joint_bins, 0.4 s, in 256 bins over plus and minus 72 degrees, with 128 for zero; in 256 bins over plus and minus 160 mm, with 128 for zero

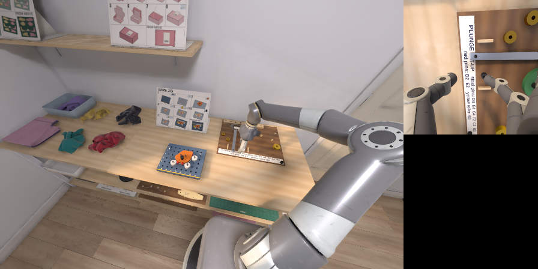R joints 46 51 70 103 -70 74 25, 596 44 91, -1 8 -100, 99 -10 -2, 54, tips 0 -40 176, 30 125 157, 0 38 178, -30 124 157. Torso joints 648. Base. Camera 18 173 758, 67 15 -72, 21 -98 0

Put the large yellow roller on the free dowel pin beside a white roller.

133 132 121 113 126 135 110 92 128 128 128 128 128 128 128 128 128 128 128 128 127 128 128 128
